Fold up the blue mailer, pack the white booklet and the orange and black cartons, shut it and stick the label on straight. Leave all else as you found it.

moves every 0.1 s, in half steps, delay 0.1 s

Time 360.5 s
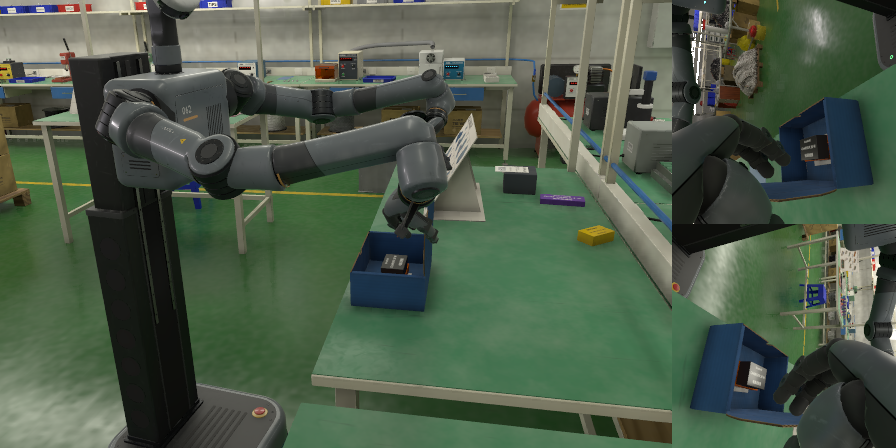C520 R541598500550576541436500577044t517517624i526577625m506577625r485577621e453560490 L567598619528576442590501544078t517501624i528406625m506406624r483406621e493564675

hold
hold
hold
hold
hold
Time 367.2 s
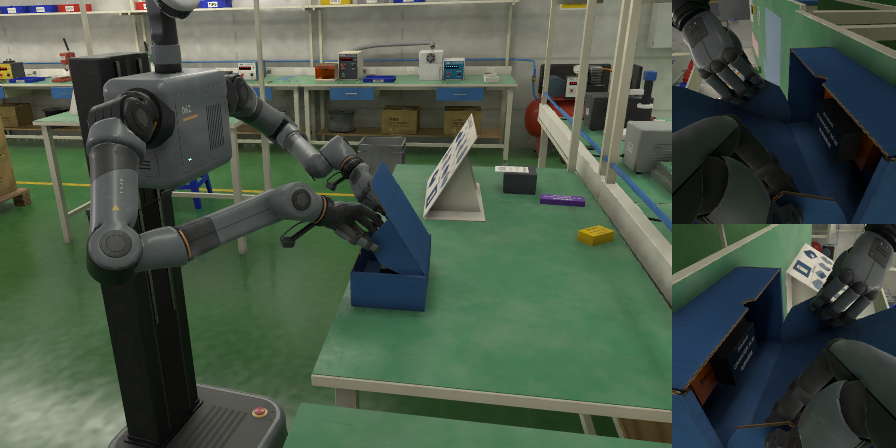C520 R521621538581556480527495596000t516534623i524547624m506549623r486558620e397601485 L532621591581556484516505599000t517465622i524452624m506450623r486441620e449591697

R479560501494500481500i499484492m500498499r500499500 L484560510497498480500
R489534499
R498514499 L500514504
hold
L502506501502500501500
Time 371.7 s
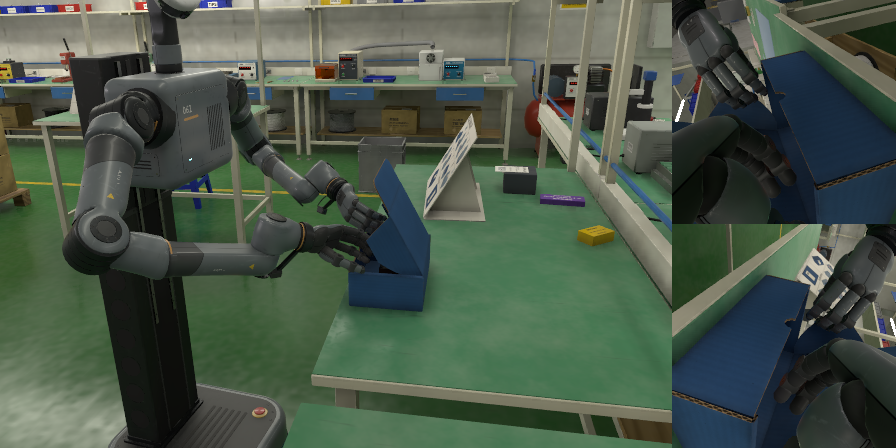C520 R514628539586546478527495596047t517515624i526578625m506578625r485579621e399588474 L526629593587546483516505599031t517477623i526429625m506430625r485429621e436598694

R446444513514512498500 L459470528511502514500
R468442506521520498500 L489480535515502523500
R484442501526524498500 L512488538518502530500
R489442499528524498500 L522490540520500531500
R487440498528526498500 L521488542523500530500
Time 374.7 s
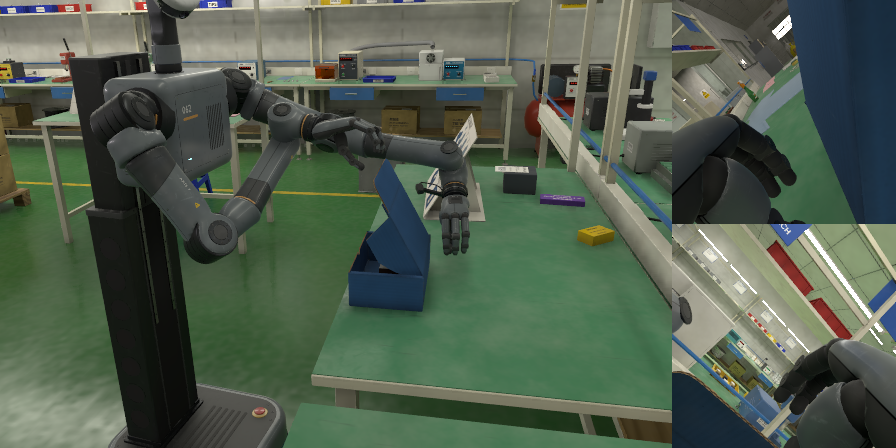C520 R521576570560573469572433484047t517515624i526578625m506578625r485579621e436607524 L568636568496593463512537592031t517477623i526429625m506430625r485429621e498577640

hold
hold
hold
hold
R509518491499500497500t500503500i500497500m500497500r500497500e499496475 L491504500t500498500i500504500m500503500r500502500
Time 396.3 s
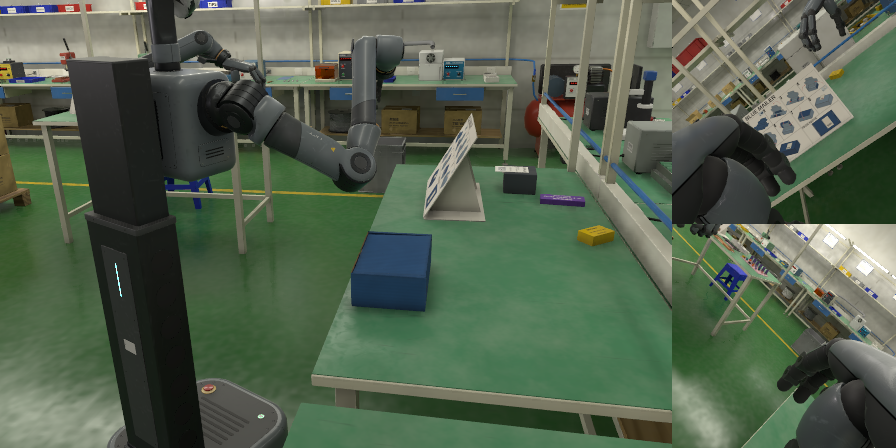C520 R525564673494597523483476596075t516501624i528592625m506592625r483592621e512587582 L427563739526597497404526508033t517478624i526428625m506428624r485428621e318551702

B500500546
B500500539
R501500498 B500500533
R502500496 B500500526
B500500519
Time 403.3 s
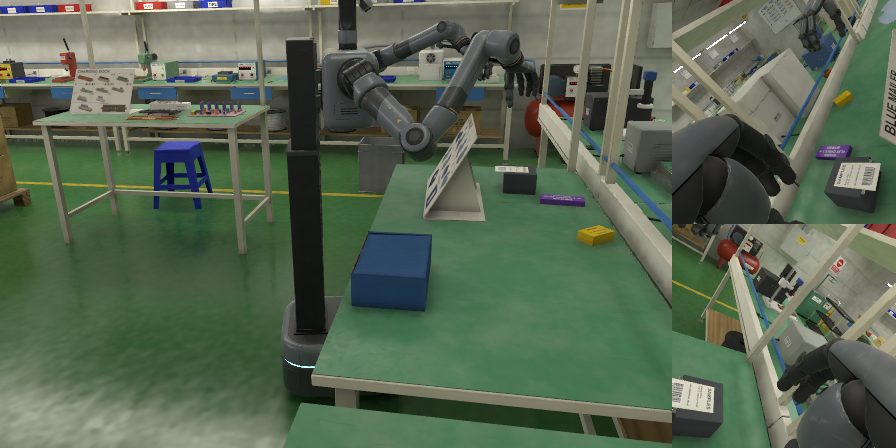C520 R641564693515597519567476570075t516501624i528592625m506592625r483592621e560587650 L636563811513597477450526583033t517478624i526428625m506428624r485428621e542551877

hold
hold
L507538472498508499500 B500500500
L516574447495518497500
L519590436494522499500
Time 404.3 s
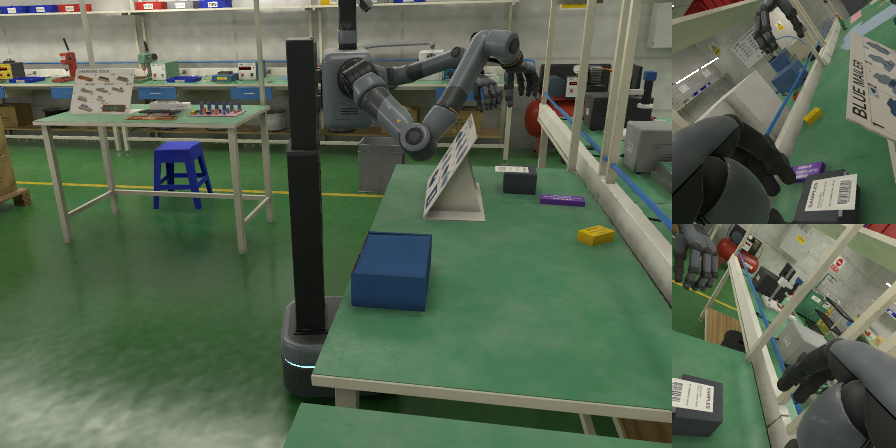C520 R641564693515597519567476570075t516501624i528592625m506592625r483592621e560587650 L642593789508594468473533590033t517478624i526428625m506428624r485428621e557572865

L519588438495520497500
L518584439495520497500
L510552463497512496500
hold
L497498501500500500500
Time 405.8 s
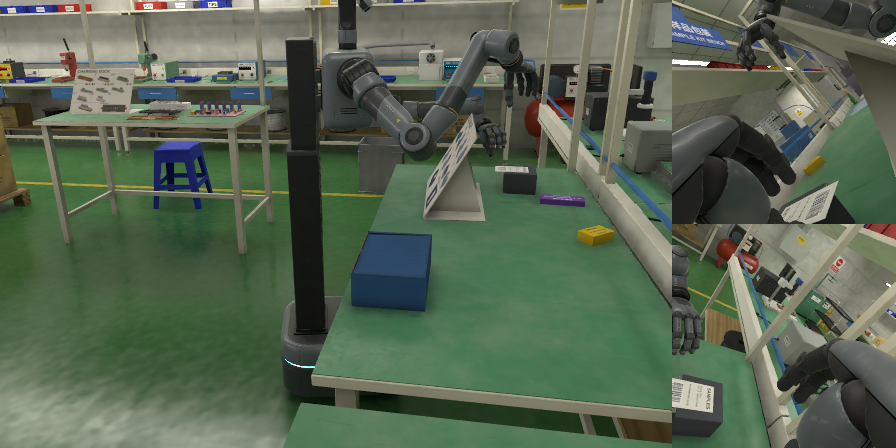C520 R641564693515597519567476570075t516501624i528592625m506592625r483592621e560587650 L646626774508572431491570571033t517478624i526428625m506428624r485428621e558596845

L505544478467500494500
L504536466473500495500
L505522460483500498500
L506508458
L506500458498500499500e510498485
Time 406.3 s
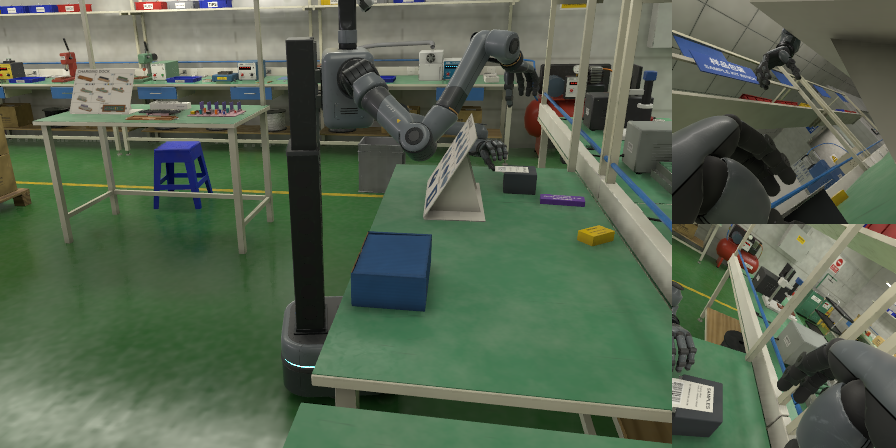C520 R641564693515597519567476570075t516501624i528592625m506592625r483592621e560587650 L647636765510549413494587548033t517478624i526428625m506428624r485428621e564601828

L504498462
L503498477
hold
hold
hold
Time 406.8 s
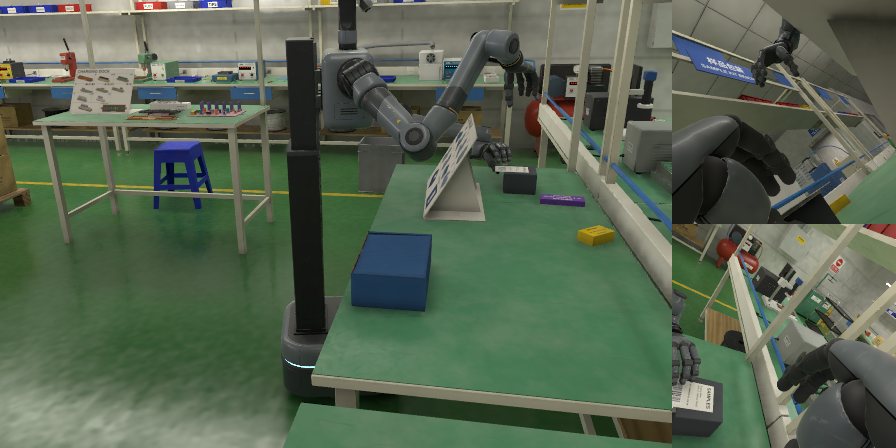C520 R641564693515597519567476570075t516501624i528592625m506592625r483592621e560587650 L648636758511549413495587548033t517478624i526428625m506428624r485428621e565601826

hold
hold
hold
L499500502
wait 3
Lt500493500i499506500m500504500r500506500
hold
Li499506500m500504500r501506500
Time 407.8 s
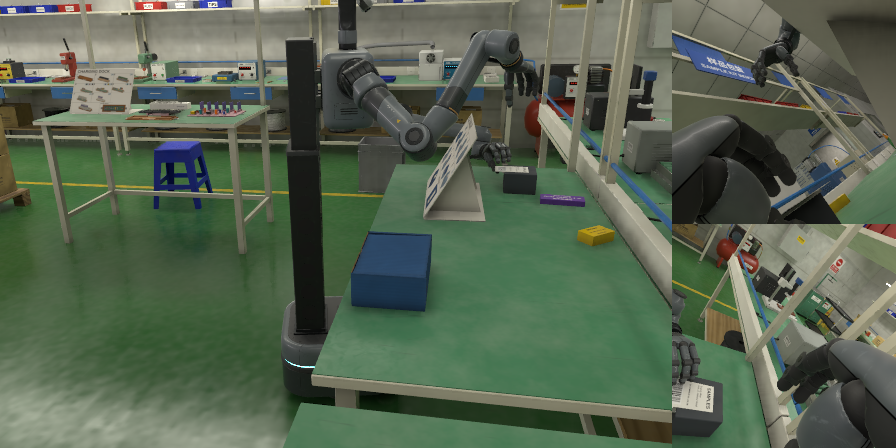C520 R641564693515597519567476570075t516501624i528592625m506592625r483592621e560587650 L647636759511549413495587548028t517475624i526431625m506430624r485430621e565601827

Lt500495500i499506500m500505500r501506500
Lt500496500i499506500r501506500
Lt500496500i499506500m500505500r501506500
Lt500495500i499506500m500505500r501506500
Lt500495500i499506500m500505500r501506500
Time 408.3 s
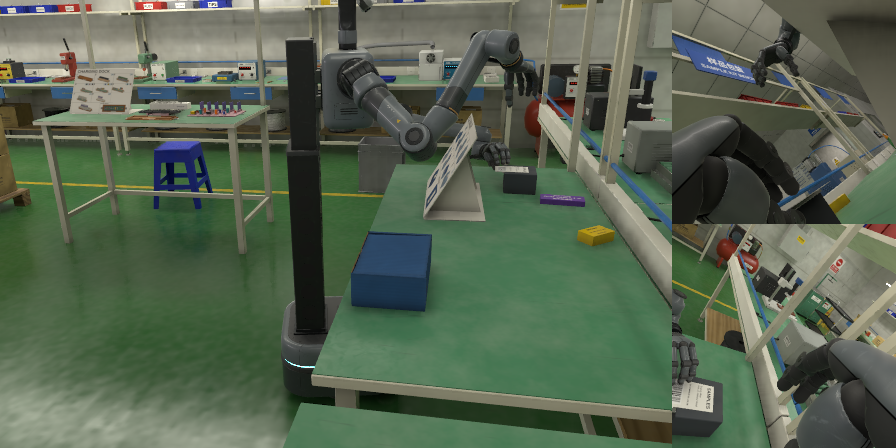C520 R641564693515597519567476570075t516501624i528592625m506592625r483592621e560587650 L647636759511549413495587548013t517468624i525440625m506437624r486440621e565601827

Lt500495500i499507500m500505500r501506500
Lt500495500i499506499m500505500r501506499
Lt500495500m500505500
Lt500498500m500505500r500501500
Lt500500499m500505500
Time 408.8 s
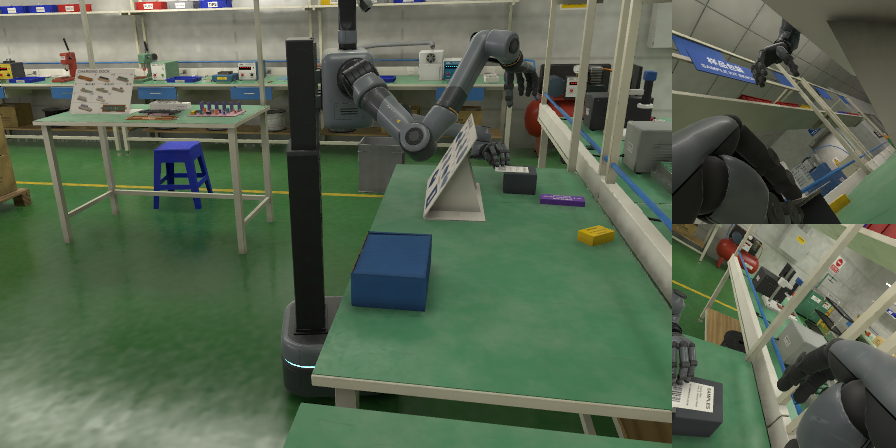C520 R641564693515597519567476570075t516501624i528592625m506592625r483592621e560587650 L647636759511549413495587548000t517462624i524447625m506445625r487447621e565601827

Lt501493498i500504499m500500499r500502499
Lt501488496i499506498m500500499
Lt502484495i499508497m500501498r500503499
hold
Li499509496m500503498
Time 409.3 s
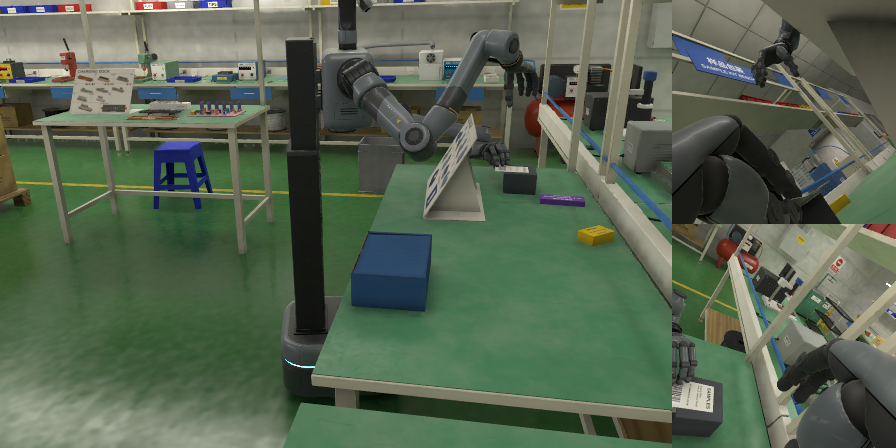C520 R641564693515597519567476570075t516501624i528592625m506592625r483592621e560587650 L647636759511548413495587548000t517461624i524448625m506446624r487447621e565601827

Lm500503499
hold
Lt502487496
L503498499497498510500m500502499
L505490498491494522500
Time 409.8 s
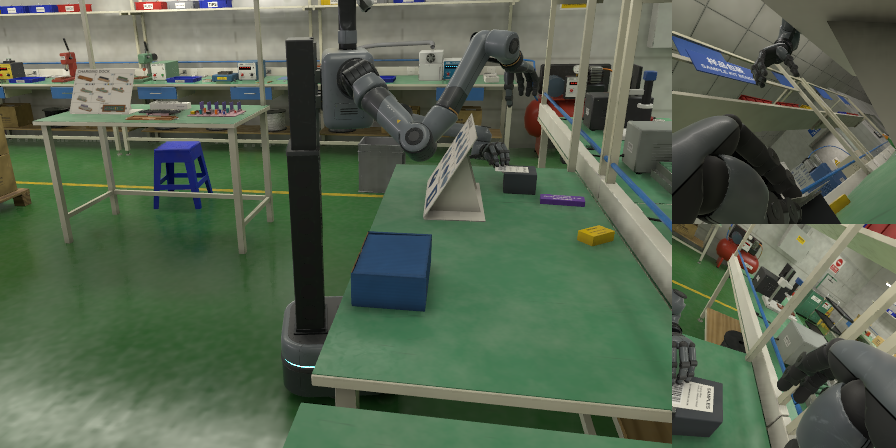C520 R641564693515597519567476570075t516501624i528592625m506592625r483592621e560587650 L648635759510548413492588548000t517460624i524448625m506446624r487447621e565601827

L508486497488492532500
L511482497489490535500
L513482496491490536500
L513482496492490537500
L513478496492490537500
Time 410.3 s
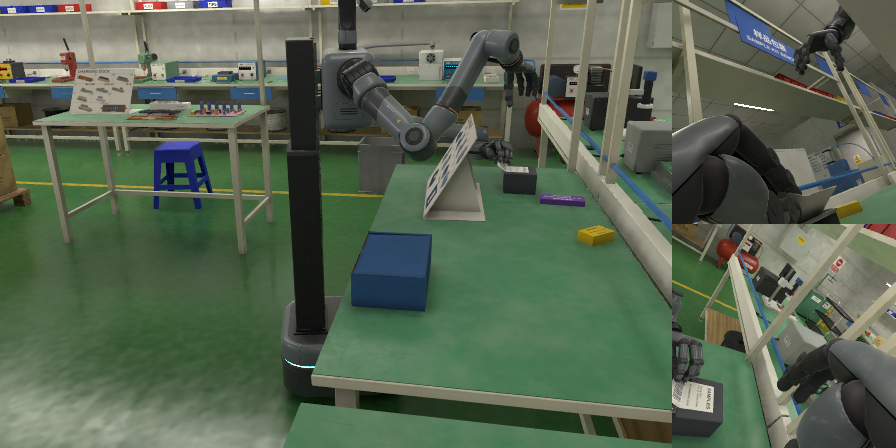C520 R641564693515597519567476570075t516501624i528592625m506592625r483592621e560587650 L650631758503543410463585539000t517460624i524448625m506446624r487448621e562603828

L513478496492492537500e492496520
L516478495492492537500
L521476495493490535500
L520474497492490537500
L518472496491490536500
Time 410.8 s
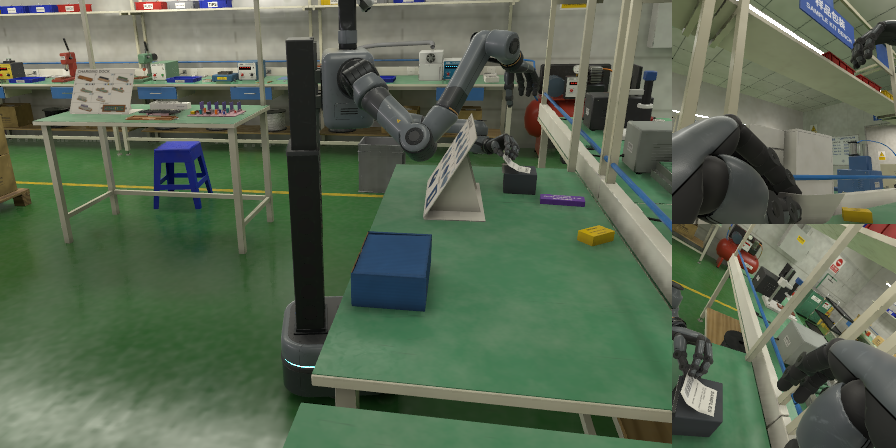C520 R641564693515597519567476570075t516501624i528592625m506592625r483592621e560587650 L655624756496537407431566529000t517459624i524447625m506446624r487449621e560602834

L521470495491492531500
L522468493494494524500
L523464494497496514500
L523462494499498506500
L525460495e524476506
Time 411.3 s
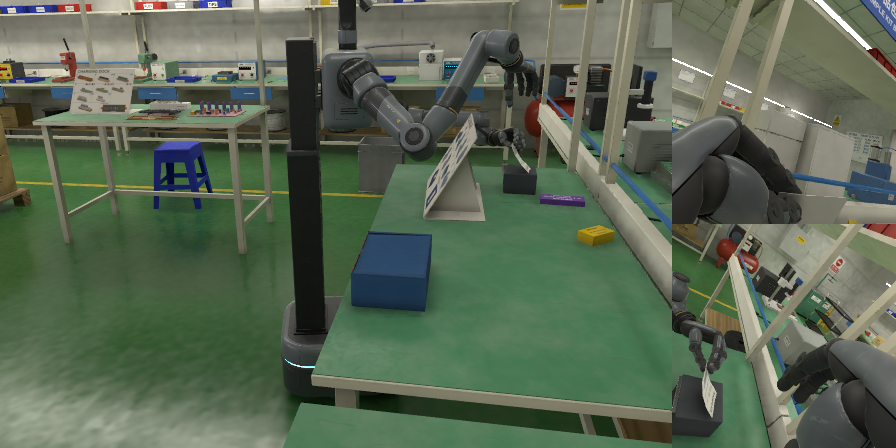C520 R641564693515597519567476570075t516501624i528592625m506592625r483592621e560587650 L660616755495532405418553522000t517459624i524447625m506446624r487449621e562599836

L526456493e526474502
L521464495e519482498
Le509492500
hold
L500500500
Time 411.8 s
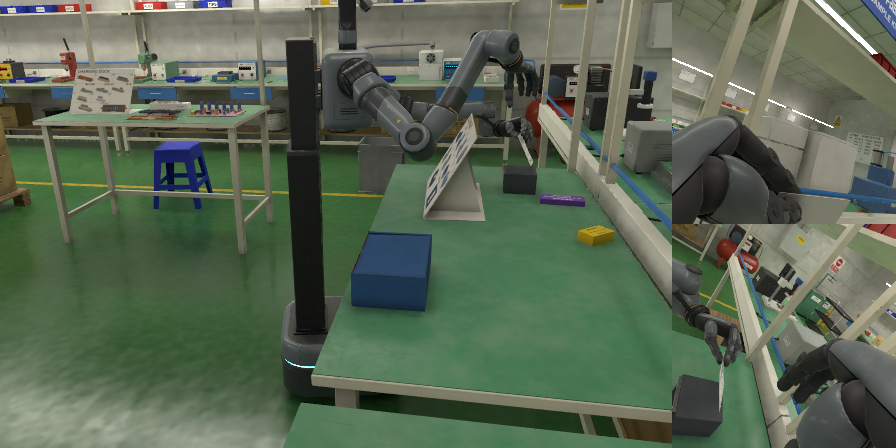C520 R641564693515597519567476570075t516501624i528592625m506592625r483592621e560587650 L665608754495532405418552522000t517459624i524447625m506446624r487449621e567594837

hold
L498476504502502501500
L492436512508506502500t501488496i499511496m500501500
L482406522513510505500
L473400536515512506500e503424573
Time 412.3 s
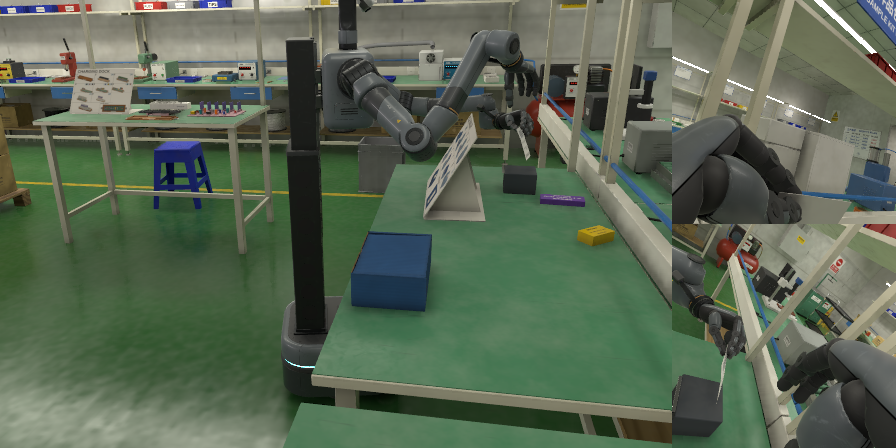C520 R641564693515597519567476570075t516501624i528592625m506592625r483592621e560587650 L664599755492536407418551527000t517460624i524448625m506446624r487449621e568591841

L466406543515512506500e498422569
L465408547515512506500e494424560
L465410547513514505500e491430549
L467408546513514505500
L467408546515512506500
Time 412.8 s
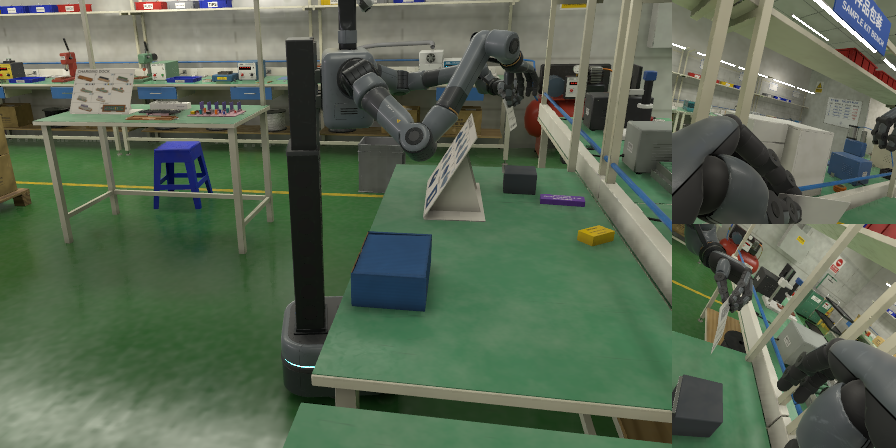C520 R641564693515597519567476570075t516501624i528592625m506592625r483592621e560587650 L655575768480547414419541542000t517460624i524448625m506446624r487448621e567570858

L466408545515512506500
L465410547513512505500
L466410548513512505500e491440518
L475430536512510504500
L487466516
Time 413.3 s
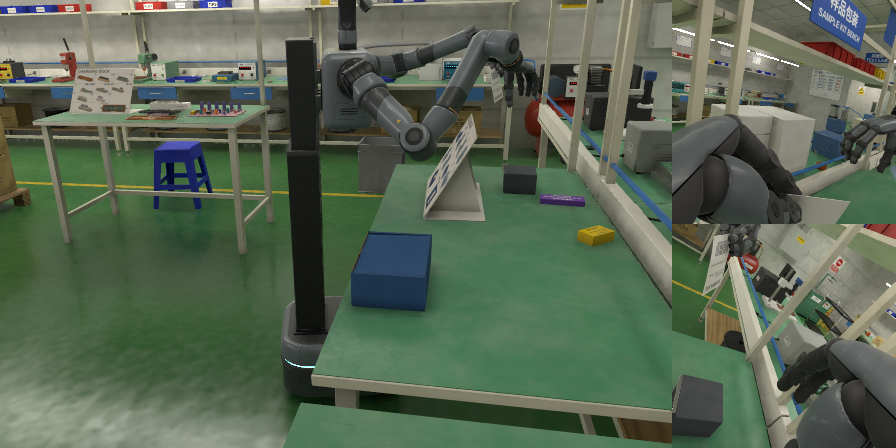C520 R641564693515597519567476570075t516501624i528592625m506592625r483592621e560587650 L646550782469557424423531555000t517460624i524448625m506446624r487448621e564554866

L498494504
hold
hold
hold
L498500499
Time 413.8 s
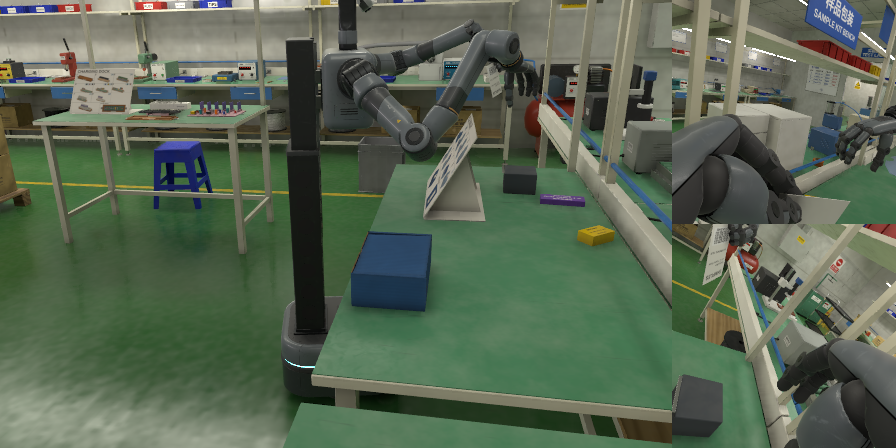C520 R641564693515597519567476570075t516501624i528592625m506592625r483592621e560587650 L645548783468558425423530556000t517460624i524448625m506446624r487448621e563551866

B498500504
B496500511
B493500520
R498498504 B489500528
B486500536
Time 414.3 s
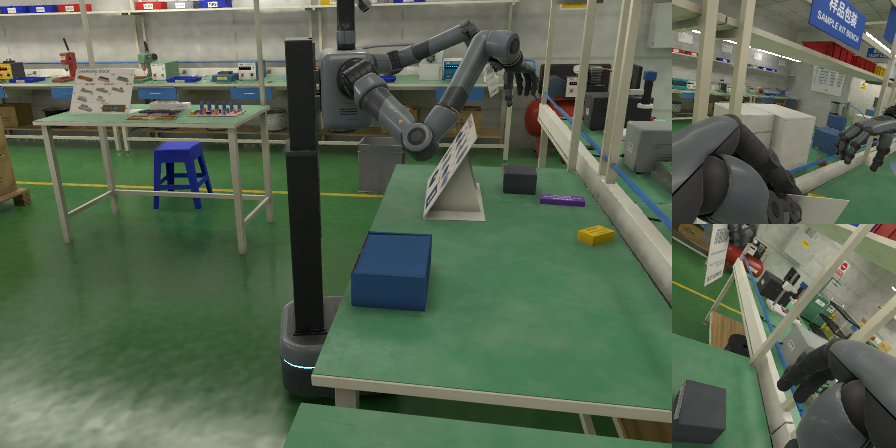C520 R641564698514597519564476573075t516501624i528592625m506592625r483592621e561587651 L642549788470558424421530554000t517460624i524448625m506446624r487448621e559551868

L496498503 B484499542
R497498501 L496498503 B481499549
B478499554
B476499559
R497498501 B474498565
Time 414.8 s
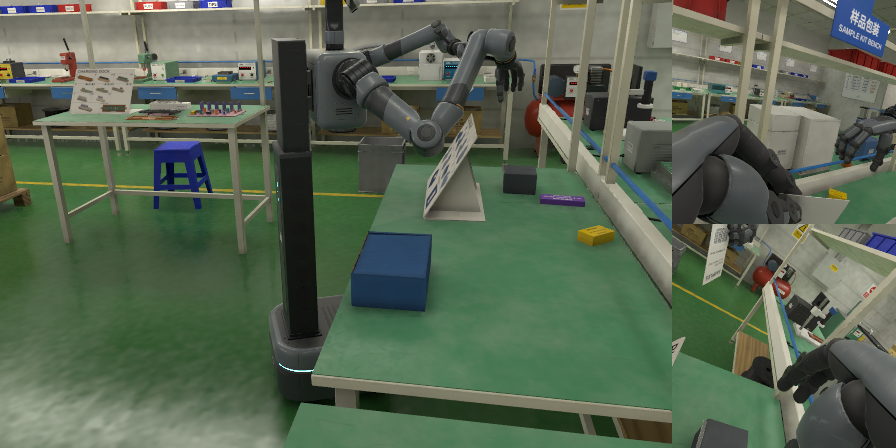C520 R638564724510597522550476583075t516501624i528592625m506592625r483592621e568587662 L623549812485558420413530539000t517460624i524448625m506446624r487448621e529551875

L497498501 B472498570
B471498573
B470498575
R498500499 B469498579
B467497582
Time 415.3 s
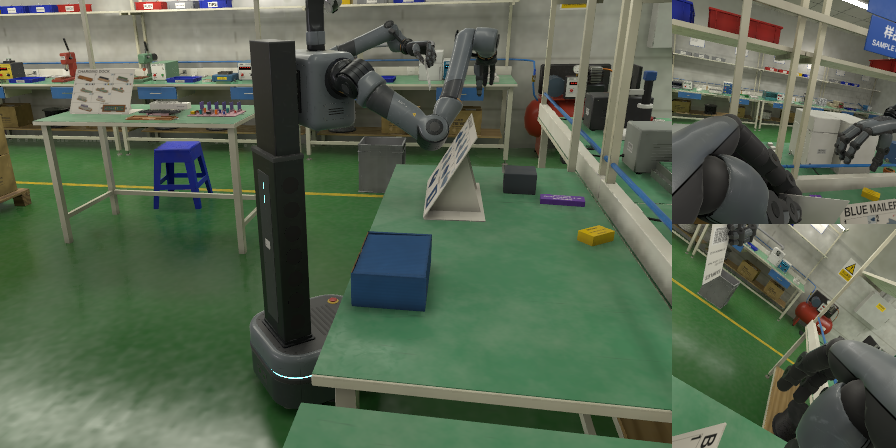C520 R625564760504597523526476594075t516501624i528592625m506592625r483592621e575587681 L587549841507558419406530513000t517460624i524448625m506446624r487448621e480551876

B467497584
B467497583
R498498499 B467497581
B467497580
B469497578
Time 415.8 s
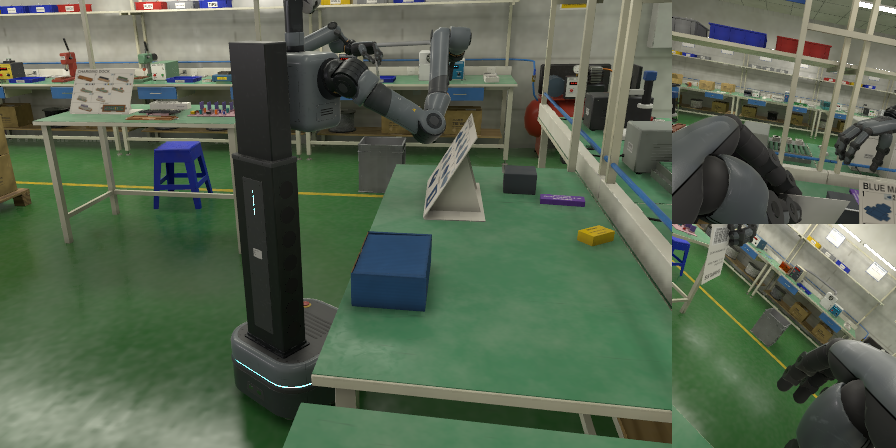C520 R595564799496597523492476597075t516501624i528592625m506592625r483592621e575587710 L531549862535558426407530480000t517460624i524448625m506446624r487448621e414551855

B470497575
B471498572
B472498568
B474498564
B476498560
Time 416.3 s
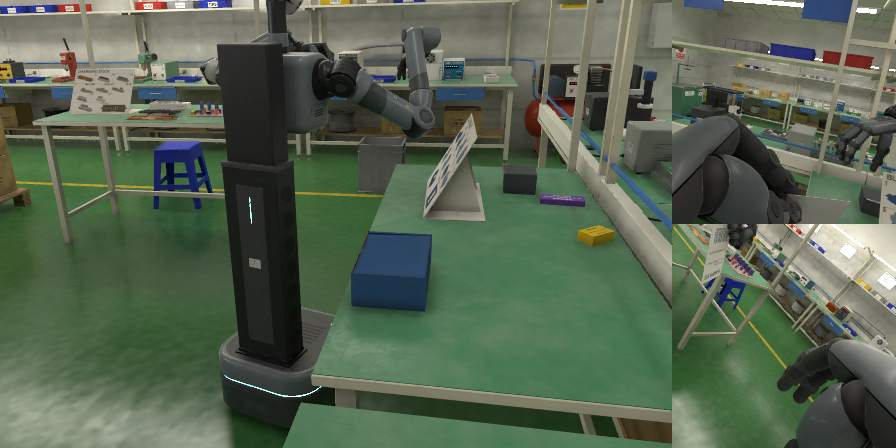C520 R566564819490597522468476592075t516501624i528592625m506592625r483592621e570587725 L489548864552558437415530458000t517460624i524448625m506446624r487448621e381551832

R503500499 B479498554
B481498548
B484499541
L504500500 B486499534
B489499527
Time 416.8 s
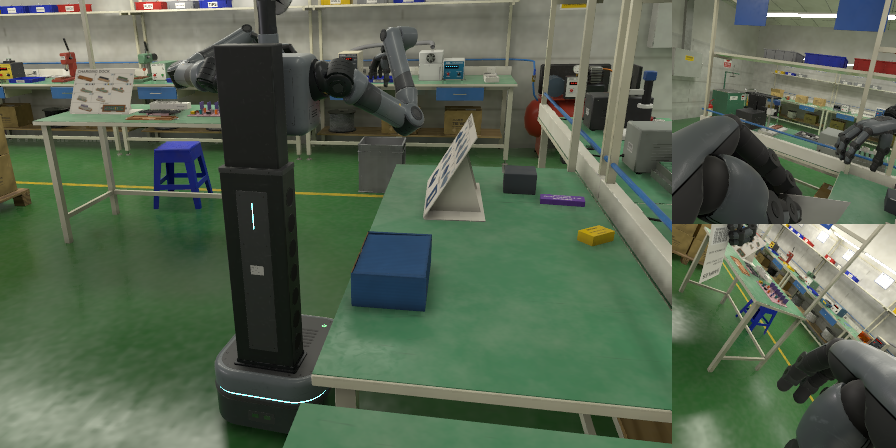C520 R542564829487597520452476584075t516501624i528592625m506592625r483592621e562587738 L458548858563558448424530442000t517460624i524448625m506446624r487448621e356551805

R503502499 B492499521
R503500499 B496499513
L504502502 B498499506
R504502502 B495499503
B488499502
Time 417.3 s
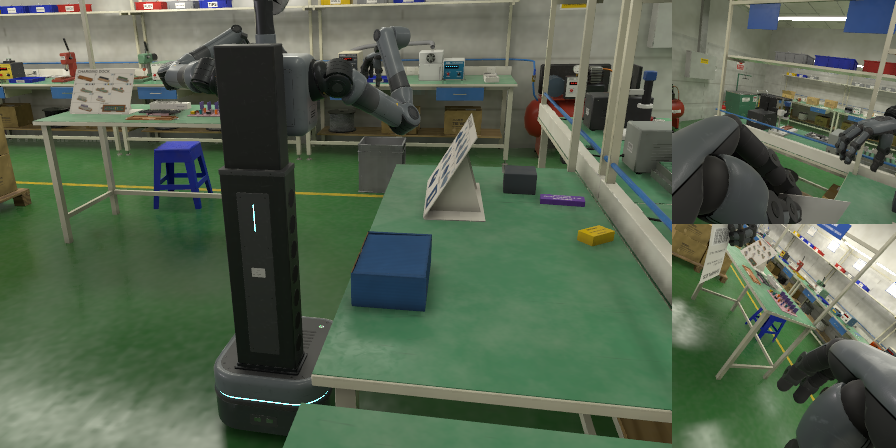C520 R536564830485597519448476582075t516501624i528592625m506592625r483592621e559587742 L450549856565558451427530439000t517460624i524448625m506446624r487448621e350551796

B479499500
L496494491 B471499496
B463500493
B455500492
B449500492
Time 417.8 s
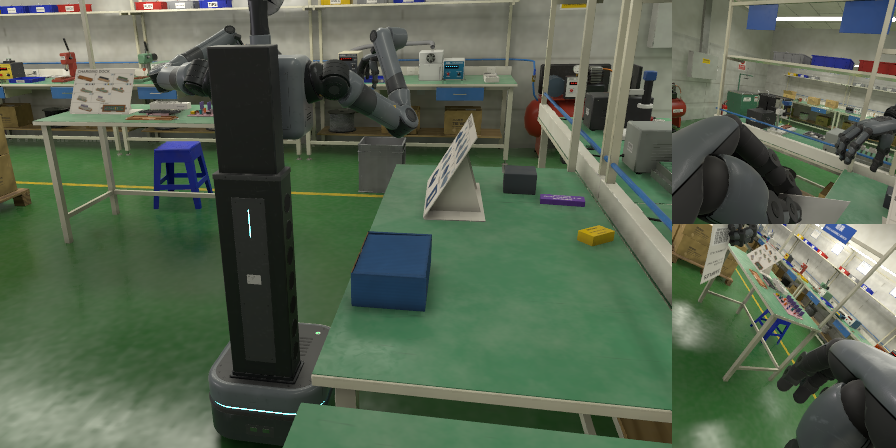C520 R531564814485597519447476581075t516501624i528592625m506592625r483592621e555587726 L445549839566558452428530438000t517460624i524448625m506446624r487448621e345551777

R500498496 B444500493
B439501493
B435501493
B432501494
B431501495
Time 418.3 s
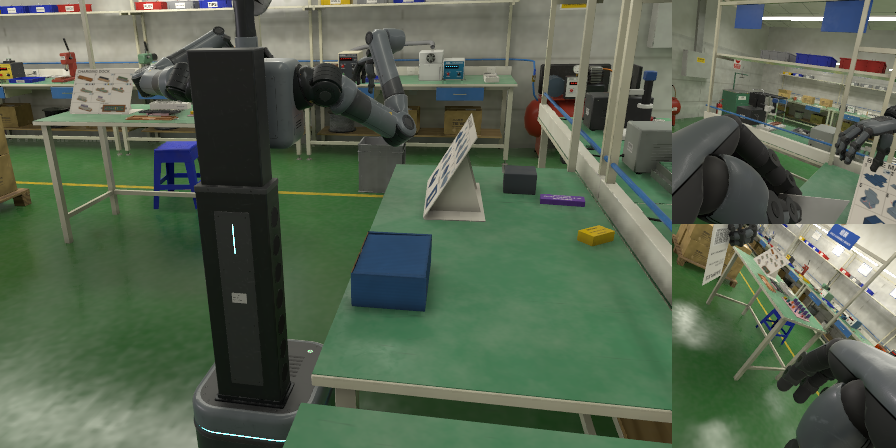C520 R526564784485597519447476581075t516501624i528592625m506592625r483592621e550587699 L440549809566558451427530438000t517460624i524448625m506446624r487448621e340551752

B430502495
B430502496
B431502499
B433501501
B437501501
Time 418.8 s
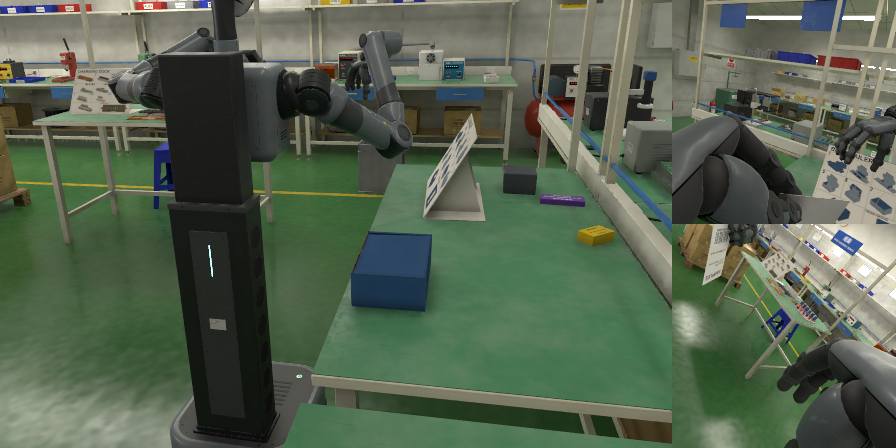C520 R519564746485597519448476582075t516501624i528592625m506592625r483592621e543587661 L434548772565558451427530439000t517460624i524448625m506446624r487448621e333551716

B441501501
Lt501488495m500499500r500501500 B447501501
B453501501
B459501501
Lm500502499r500502499 B466501502
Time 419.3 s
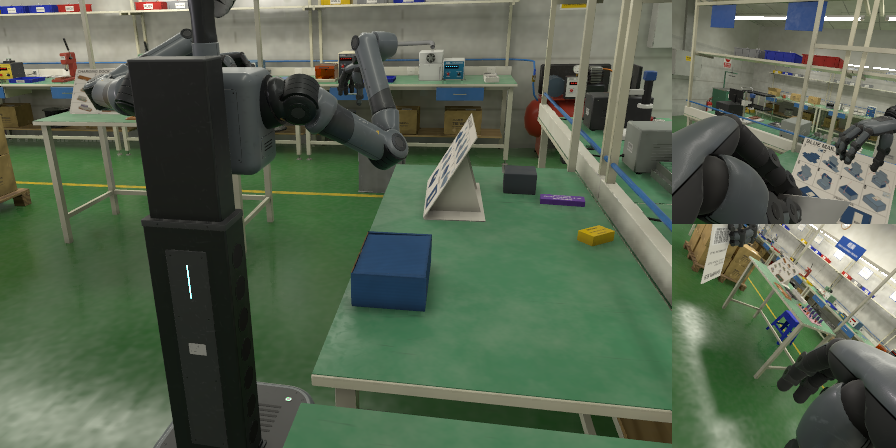C520 R513564714486597519448476582075t516501624i528592625m506592625r483592621e535587626 L427548741565558450426530439000t517460623i524448625m506446624r487448621e326551682

B475501502
B483501502
B492501502
B497501499
B498501492
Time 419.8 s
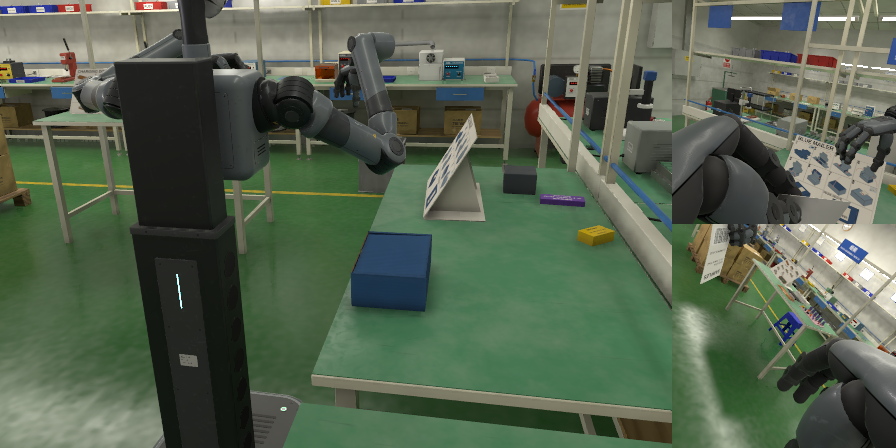C520 R510564707485597519448476582075t516501624i528592625m506592625r483592621e533587618 L425548733565558451427530439000t517460623i524448625m506447624r487448621e324551674

B496501482
B494501473
R504498493 L504496493 B491501466
L505498496 B488501460
L503500499500502500500 B486501454
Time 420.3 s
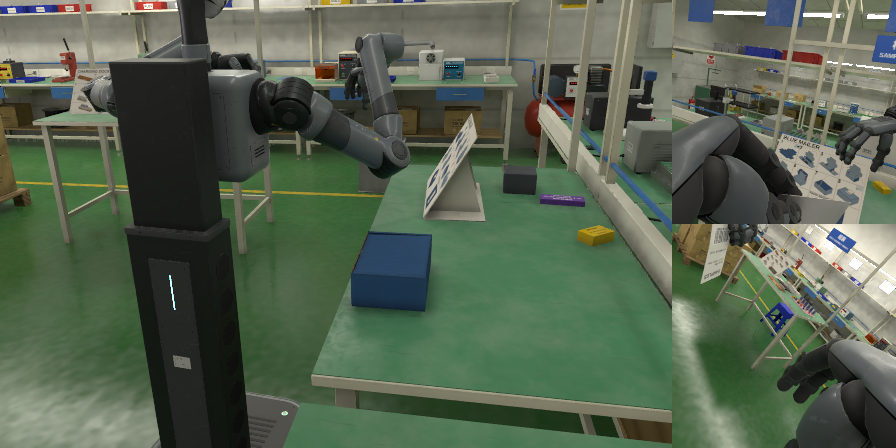C520 R520564695487597520455476586075t516501624i528592625m506592625r483592621e535587608 L437548729560558445422530446000t517460623i524448625m506447624r487448621e330551678

B485502449
R501498498 B484502444
B482502439
B480502434
L500498496 B479502429
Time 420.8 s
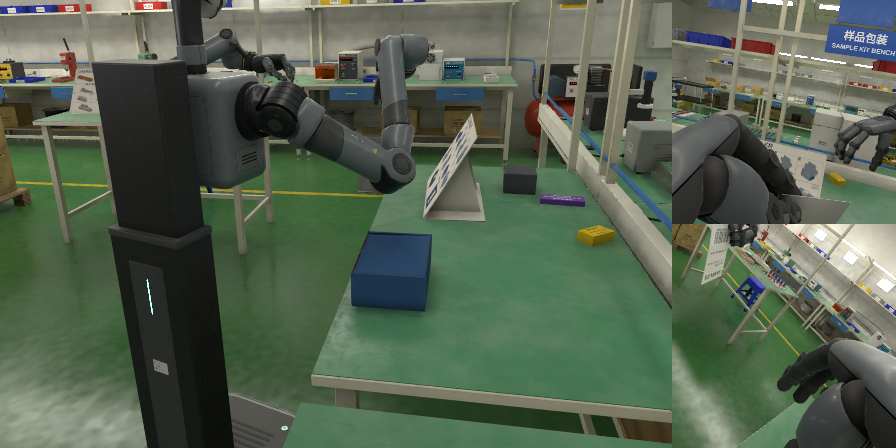C520 R541564658492597523478476595075t516501624i528592625m506592625r483592621e533587566 L469549711544558431410530467000t517460623i524448625m506447624r487448621e354551688

B479502427
R499500497 B478502424
L499500502 B477503422
B477503419
B477503420
